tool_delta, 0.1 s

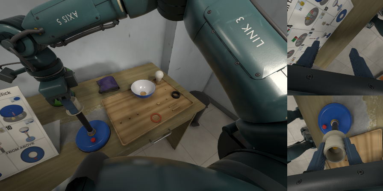R -232 278 233, 0 100 0, -46 -1 89, 37. L -465 201 111, -1 100 1, 80 1 -60, 64. Base. Head -22 45. Camera 501, 0 71 71, 100 0 0

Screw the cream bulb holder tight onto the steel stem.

R500500500501499500510 L500500500
